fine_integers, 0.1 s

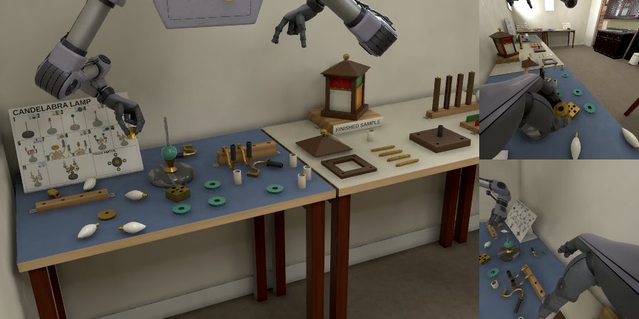R 394 -255 438, -21 25 -95, 66 75 5, 96, tips 15 -12 123, 26 105 124, 5 106 125, -11 40 66, -27 38 60. L 186 288 222, -56 -15 -82, -27 96 1, 11, tips 15 -33 124, 22 -61 125, 5 -58 124, -12 -43 56, -28 -41 51. Base. Camera -1501 -37 831, 92 -1 -40, -3 -100 -5
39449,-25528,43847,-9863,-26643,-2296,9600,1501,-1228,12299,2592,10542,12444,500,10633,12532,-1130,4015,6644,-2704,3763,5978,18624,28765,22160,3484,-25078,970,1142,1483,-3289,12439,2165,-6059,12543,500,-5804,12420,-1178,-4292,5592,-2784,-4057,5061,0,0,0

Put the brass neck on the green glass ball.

39450,-25561,43844,-9865,-26644,-2297,9600,1499,-1201,12307,2591,10539,12445,500,10631,12533,-1122,4016,6633,-2659,3764,6056,22143,25082,24564,4979,-24831,1562,0,1814,-5093,11833,2064,-4959,12151,500,-5282,12223,-1169,-4301,5594,-2762,-4064,5055,-4,-12,2
